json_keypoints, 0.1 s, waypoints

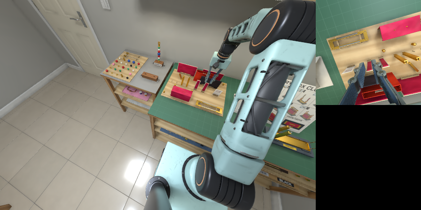R 613 49 184, -1 -1 -100, 0 100 -1, 22. Base. Camera -18 163 720, 48 21 -85, 40 -91 0
{"arm": {"points": [613.7, 50.3, 304.4, 612.9, 28.2, 184.6, 612.8, 70.3, 184.2]}, "base": [0.0, 0.0, 0.000]}

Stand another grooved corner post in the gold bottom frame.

{"arm": {"points": [634.7, 108.3, 305.2, 634.2, 86.5, 185.3, 634.1, 128.6, 185.0]}, "base": [-0.2, 0.2, 0.000]}
